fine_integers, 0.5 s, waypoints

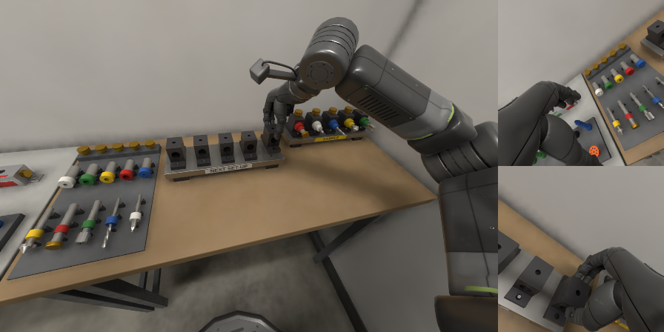R 579 -201 107, 0 0 -100, 100 0 0, 39, tips 15 18 125, 24 71 126, 6 72 125, -10 43 56, -22 42 51. L 387 325 212, 0 0 -100, -100 0 0, 96, tips 15 12 123, 21 -106 124, 4 -106 125, -13 -107 122, -28 -104 102. Base. Head -15 31. Camera 218 -23 361, 66 -22 -72, -24 -97 7
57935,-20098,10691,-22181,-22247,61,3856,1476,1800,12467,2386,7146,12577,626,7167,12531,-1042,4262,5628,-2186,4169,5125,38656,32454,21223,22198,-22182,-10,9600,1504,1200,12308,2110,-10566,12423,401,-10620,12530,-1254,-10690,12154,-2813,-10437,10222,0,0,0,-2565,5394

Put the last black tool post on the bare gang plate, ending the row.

58071,-19976,9701,-22243,-22116,-41,2368,1671,4069,11963,2249,5943,12302,627,6128,12190,-1065,4274,5593,-2145,4169,5125,38640,32482,21221,22196,-22181,-7,9600,1504,1200,12308,2110,-10566,12423,401,-10620,12530,-1254,-10690,12154,-2813,-10437,10222,-3,5,-1,-2557,5394
